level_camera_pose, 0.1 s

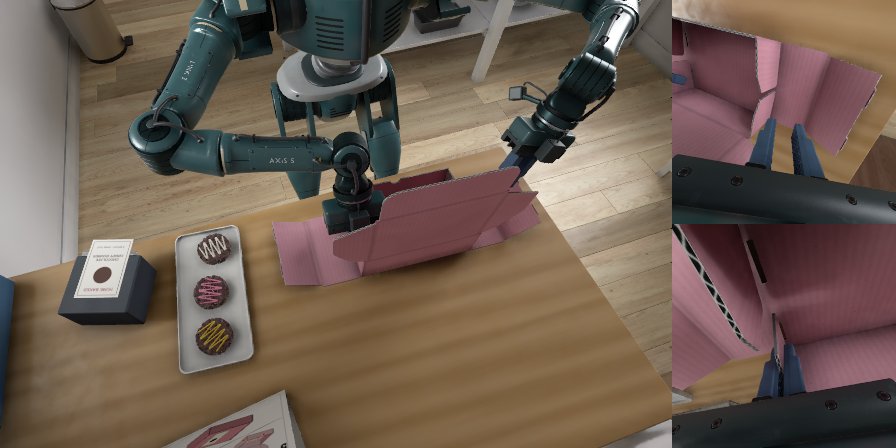R 40 684 325, 10 90 -43, 97 0 23, 2. L 319 605 442, -31 92 -24, 91 36 19, 20. Base. Camera 724, 0 87 50, 100 1 0
R510671331510590457597500523002 L580651361469592476591536519020 B500500500

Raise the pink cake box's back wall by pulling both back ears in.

R510672332510588453597502524000 L580651360469592476591536520020
